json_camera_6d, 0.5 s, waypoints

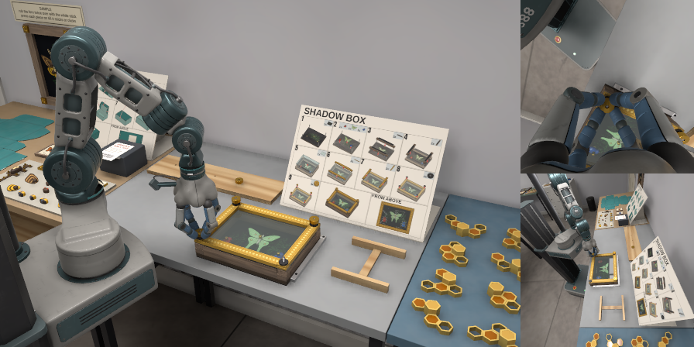R -152 142 1340, 4 88 48, 72 -36 59, 18, tips 0 -19 156, 18 0 157, 0 18 157, -19 0 157. Base. Camera 846, -4 -87 -48
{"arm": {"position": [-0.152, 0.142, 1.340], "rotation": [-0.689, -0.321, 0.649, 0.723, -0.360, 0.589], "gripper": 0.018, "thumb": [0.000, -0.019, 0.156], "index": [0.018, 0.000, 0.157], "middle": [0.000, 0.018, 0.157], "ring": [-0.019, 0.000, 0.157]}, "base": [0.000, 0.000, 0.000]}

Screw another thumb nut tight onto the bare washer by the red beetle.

{"arm": {"position": [-0.152, 0.141, 1.340], "rotation": [0.401, -0.457, 0.794, 0.915, 0.161, -0.369], "gripper": 0.003, "thumb": [0.000, -0.005, 0.150], "index": [-0.004, 0.000, 0.144], "middle": [0.000, -0.003, 0.145], "ring": [0.002, 0.000, 0.145]}, "base": [0.000, 0.000, 0.000]}
